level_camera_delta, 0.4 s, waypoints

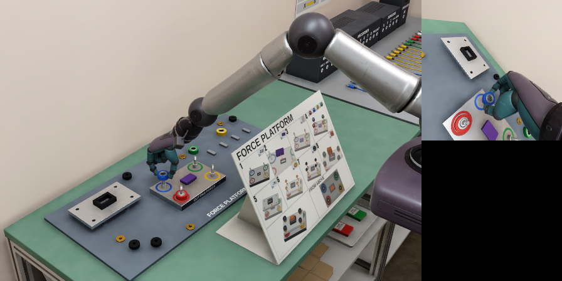R -125 874 1226, 0 100 0, -95 0 32, 16, tips 15 25 124, 15 66 125, 6 45 62, -10 42 56, -22 42 51. Base. Camera 951, 1 53 85, 100 -1 0

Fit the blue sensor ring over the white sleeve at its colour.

R500512500500500500485t502517496i502485496m500500500r500500500l500500500
